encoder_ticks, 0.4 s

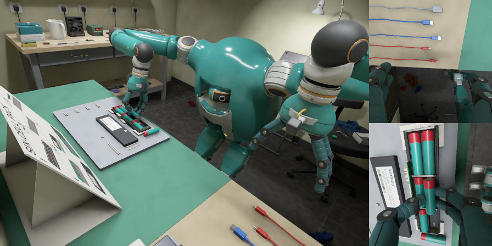R joints 98 76 -59 136 84 -90 -97, 422 -183 871, 21 1 -98, -98 0 -21, 13, tips 0 -16 145, 12 14 147, -12 14 147. L joints 153 103 -105 101 -69 104 -63, 441 419 1037, 0 0 -100, 0 -100 0, 126, tips 0 75 145, 12 -74 147, -12 -74 147. Torso joints 373. Base. Camera 855 503 1324, -63 -58 -52, -72 69 10
3164,2916,1373,3592,3003,1025,944,13,0,-16,145,12,14,147,-12,14,147,3787,3225,848,3192,1261,3226,1333,126,0,75,145,12,-74,147,-12,-74,147,373,0,0,2048

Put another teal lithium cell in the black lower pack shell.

3154,2913,1366,3593,2987,1031,945,0,0,-8,143,12,7,144,-12,8,145,3787,3225,848,3192,1261,3226,1333,126,0,75,145,12,-74,147,-12,-74,147,373,0,0,2048
